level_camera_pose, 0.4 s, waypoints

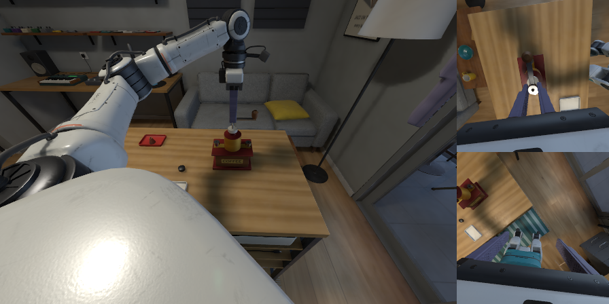R 247 73 92, 0 100 0, 68 0 -73, 128. L 16 277 501, 0 100 0, -1 0 -100, 23. Base. Head 47 42. Camera 508, 0 67 74, 100 0 0
R562518273500600500568500427128 L504569375500600500499500400023 B500500500 E500500

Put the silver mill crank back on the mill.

L504572375500600500500500400000
